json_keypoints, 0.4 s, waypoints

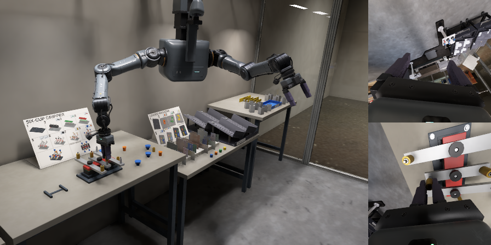R 404 -589 975, 7 4 -100, -86 -50 -9, 17. L 807 307 1357, 43 37 -83, -9 93 36, 94. Base. Camera 1877 -743 1658, -88 36 -31, 36 93 5
{"right": {"points": [394.9, -594.0, 1094.9, 420.0, -579.4, 976.9, 387.7, -598.1, 973.7]}, "left": {"points": [755.4, 263.4, 1456.4, 801.9, 360.1, 1378.0, 811.9, 254.4, 1336.5]}, "base": [0.0, 0.0, 0.000]}

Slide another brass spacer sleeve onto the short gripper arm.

{"right": {"points": [405.7, -587.9, 1075.1, 414.5, -582.0, 955.2, 397.2, -592.0, 955.1]}, "left": {"points": [755.5, 263.6, 1456.5, 802.0, 360.2, 1378.1, 812.0, 254.5, 1336.6]}, "base": [-0.1, -0.1, 0.000]}
